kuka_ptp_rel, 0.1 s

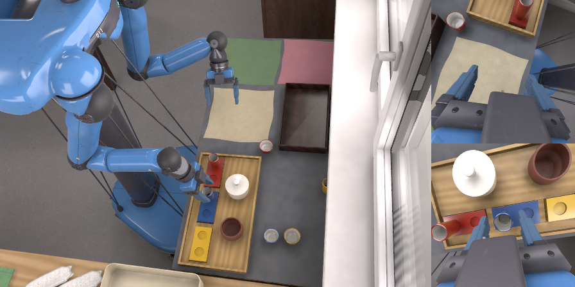R joints 3 -33 138 1 -82 -3, 311 -224 89, 38 0 -93, -1 -100 0, 58. L joints 11 -19 131 38 -110 -80, 319 131 125, 7 -57 -82, -99 -12 0, 94. Torso joints 641. Base. Camera 649 -856 1479, -20 50 -84, 98 16 -14

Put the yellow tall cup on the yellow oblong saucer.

R: PTP_REL {A1 0.27, A2 1.23, A3 1.35, A4 0.10, A5 -2.59, A6 -0.20}
